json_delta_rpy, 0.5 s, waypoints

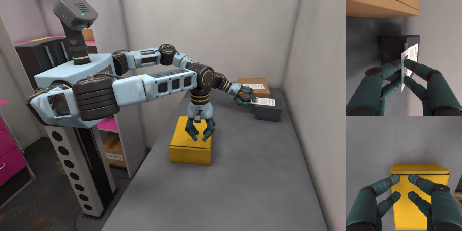R 537 -98 914, 0 0 -100, -100 -5 0, 14, tips 18 -15 131, 19 15 131, -19 15 131, -19 -15 131. L 749 320 859, 90 -12 -42, 41 -5 91, 0, tips 19 5 130, 19 -6 131, -19 -6 130, -19 5 131. Base. Camera 621 -690 1342, -25 83 -50, 97 25 -7

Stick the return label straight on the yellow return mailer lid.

{"right": {"position": {"x": 0.4, "y": 0.2, "z": -0.2}, "thumb": {"thumb_x": 0.0, "thumb_y": -0.2, "thumb_z": 0.1}, "index": {"index_x": 0.0, "index_y": -0.3, "index_z": -0.5}, "middle": {"middle_x": 0.0, "middle_y": 0.8, "middle_z": 0.3}, "ring": {"ring_x": 0.0, "ring_y": -0.8, "ring_z": 0.6}}, "left": {"position": {"x": -2.9, "y": 0.3, "z": 45.7}, "rotation": {"roll": 0.1, "pitch": 0.2, "yaw": -0.1}, "thumb": {"thumb_x": 0.0, "thumb_y": -14.5, "thumb_z": -7.2}, "index": {"index_x": 0.0, "index_y": 23.6, "index_z": -13.4}, "middle": {"middle_x": 0.0, "middle_y": 20.4, "middle_z": -11.8}, "ring": {"ring_x": 0.0, "ring_y": -23.5, "ring_z": -13.2}}}
